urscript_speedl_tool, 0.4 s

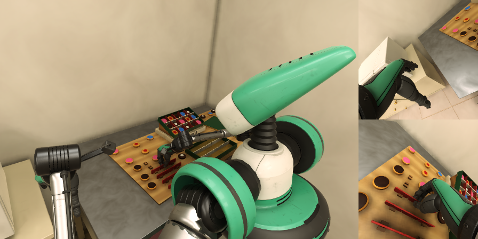R -37 655 806, -3 100 3, -69 -4 73, 0, tips 15 39 124, 23 54 125, 6 54 125, -10 40 61, -21 39 55. L -261 442 394, 0 100 0, 65 0 -76, 96, tips 15 12 123, 21 -106 124, 4 -106 125, -13 -107 122, -28 -104 102. Base. Camera 689, 3 45 89, 100 -6 0

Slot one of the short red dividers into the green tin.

speedl(in_tool([-0.002, 0.002, -0.049, -0.01, -0.01, 0.02]), a=5) # right
rq_move(255) # right
set_thumb([0.000, 0.000, 0.000]) # right
set_index([0.000, 0.000, 0.000]) # right
set_middle([0.000, 0.000, 0.000]) # right
set_ring([0.000, 0.002, -0.004]) # right
set_little([0.000, 0.000, 0.000]) # right
speedl(in_tool([0.000, 0.000, 0.000, 0.00, 0.00, 0.00]), a=5) # left
rq_move(0) # left
set_thumb([0.000, 0.000, 0.000]) # left
set_index([0.000, 0.000, 0.000]) # left
set_middle([0.000, 0.000, 0.000]) # left
set_ring([0.000, 0.000, 0.000]) # left
set_little([0.000, 0.000, 0.000]) # left
set_base([0.000, 0.000, 0.000])
